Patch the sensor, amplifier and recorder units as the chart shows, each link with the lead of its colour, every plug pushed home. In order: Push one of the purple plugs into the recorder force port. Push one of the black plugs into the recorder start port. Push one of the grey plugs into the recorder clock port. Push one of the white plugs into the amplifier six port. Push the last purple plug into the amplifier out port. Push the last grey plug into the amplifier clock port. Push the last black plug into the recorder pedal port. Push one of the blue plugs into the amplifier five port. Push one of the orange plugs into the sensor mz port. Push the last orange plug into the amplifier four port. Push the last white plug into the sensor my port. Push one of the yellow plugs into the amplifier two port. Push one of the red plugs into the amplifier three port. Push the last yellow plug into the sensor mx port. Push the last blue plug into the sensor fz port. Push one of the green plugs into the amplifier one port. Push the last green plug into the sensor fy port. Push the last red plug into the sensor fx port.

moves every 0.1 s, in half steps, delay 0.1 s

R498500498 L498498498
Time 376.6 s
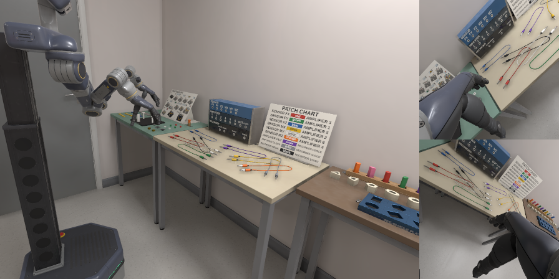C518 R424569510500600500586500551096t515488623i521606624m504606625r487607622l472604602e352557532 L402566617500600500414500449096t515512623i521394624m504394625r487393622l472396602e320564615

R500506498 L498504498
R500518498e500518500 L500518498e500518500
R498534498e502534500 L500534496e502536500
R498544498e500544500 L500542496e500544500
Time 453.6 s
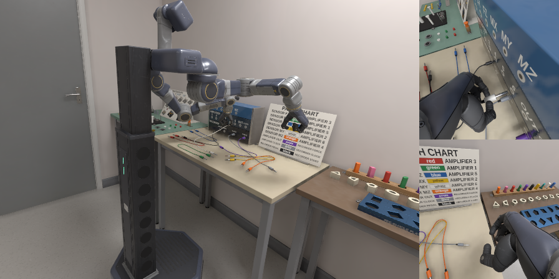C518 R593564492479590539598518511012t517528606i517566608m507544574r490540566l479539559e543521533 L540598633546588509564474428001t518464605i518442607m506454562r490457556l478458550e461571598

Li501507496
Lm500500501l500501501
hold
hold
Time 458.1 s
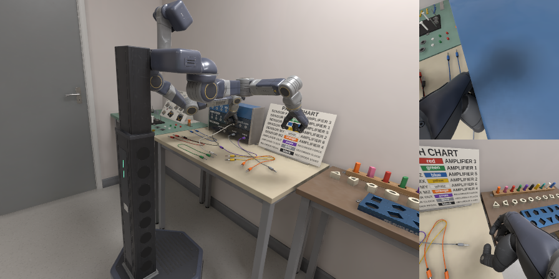C518 R593564492479590539598518511012t517528606i517566608m507544574r490540566l479539559e543521533 L549598641542591505564474427001t517463604i519441607m506454562r490457555l478458551e471560598

hold
R488512524500496498500 L500496502t504487494i503514492
R474524550500490496500 L496496498t502495498i501505498e494500506
R460534570502484494500 L494496496t500501500i501500500
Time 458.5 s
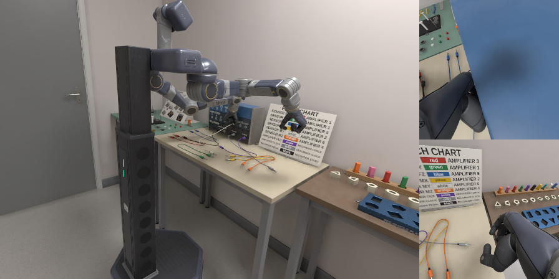C518 R590567497479590538598516515012t517528606i517566608m507544574r490540566l479539559e539523537 L549598640542590505563474427001t517464605i518441607m506454562r490457555l478458551e470561599

R452542582502482492500e426524548 L494492496t499502501i500498500
R449546590502480490500e410520553 L488472488t500503500i500497499
R447546592502478490500 L476450480t500504500i500497499
R447546592502480492500 L456438474500504500500i500498499
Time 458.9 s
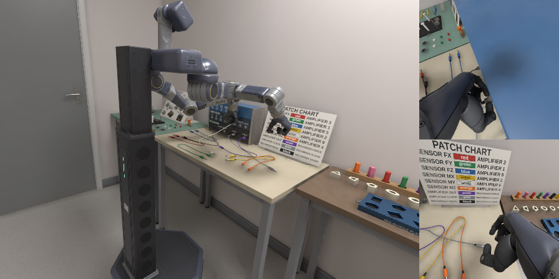C518 R580577517480591536595509530012t517528606i517566608m507544574r490540566l479539559e520529548 L547592638543590505563474427006t517467605i519437606m506454562r490457555l478458551e469562600

R449548594504480492500e402520527 L434434476500508500500t500503501i499498501m500501505r500502504l501501504
R451548592504480492500e406514519 L414448493502516500500t500503501m500501506r500501503l501501503
R453544590504480492500e408516513 L398462509502524500500i499499501m500500506r500502507l501502505
R456540578504482494500e422516506 L390472519502528502500m500500506r500501503l500501503
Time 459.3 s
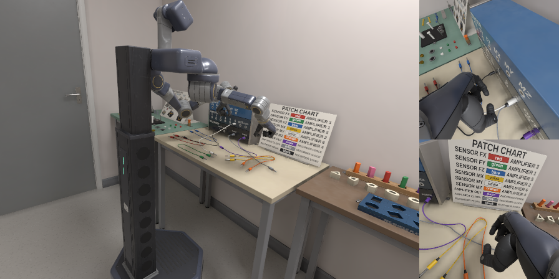C518 R569588538479591535589503545012t517528606i517566608m507544574r490540566l479539559e498533552 L529580636544590501554475419010t517471606i518435607m506455568r490458559l478460554e456569605

R464532560504486494500e444510500 L388476525504530502500m500501505r500500502
R482516532e468504500 L390478527504532500500m500501504r500500502l501500502
R496504508 L392478525502532500500l501500502
R500500498 L392478523502530500500r500500502e416520503
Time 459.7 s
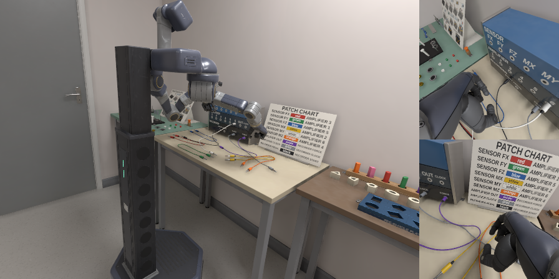C518 R564592547480591535586500550012t517528606i517566608m507544574r490540566l479539559e490534552 L504575642543590493533477408011t517471606i517435608m506456573r490459563l479461557e436576607

L394476523504530500500m500500501r500500502l500500502e418514498
L392476525504532500500r500500502
L392478525502532500500
L392478525502530500500r500501501
